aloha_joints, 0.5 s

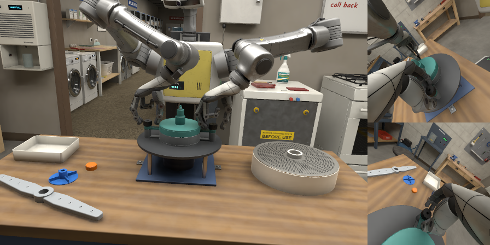R joints 114 36 -108 89 -73 100 -21, 550 -98 975, 0 0 -100, -7 -100 0, 38, tips 14 24 134, 26 78 135, 7 77 135, -11 43 71. L joints 97 67 -87 117 124 -47 -35, 553 113 974, 0 0 -100, 5 100 0, 38, tips 14 -24 134, 26 -77 135, 7 -78 135, -11 -43 71. Torso joints 632. Base. Camera 1382 57 1245, -95 -5 -31, -6 100 4
[1.695, 1.163, -1.523, 2.041, 2.172, -0.821, -0.610, 0.36, 0.014, -0.024, 0.134, 0.026, -0.077, 0.135, 0.007, -0.078, 0.135, -0.011, -0.043, 0.071, 1.995, 0.628, -1.880, 1.560, -1.267, 1.748, -0.369, 0.37, 0.014, 0.024, 0.134, 0.026, 0.078, 0.135, 0.007, 0.077, 0.135, -0.011, 0.043, 0.071, 0.632, 0.000, 0.000, 0.000]

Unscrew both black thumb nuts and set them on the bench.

[1.604, 0.871, -1.311, 1.653, 2.403, -1.589, -1.583, 0.36, 0.014, -0.024, 0.134, 0.026, -0.077, 0.135, 0.007, -0.078, 0.135, -0.011, -0.043, 0.072, 1.903, 0.645, -1.971, 1.307, -0.747, 1.773, 0.343, 0.37, 0.014, 0.023, 0.134, 0.025, 0.079, 0.135, 0.007, 0.077, 0.135, -0.011, 0.044, 0.071, 0.631, 0.000, 0.000, 0.000]
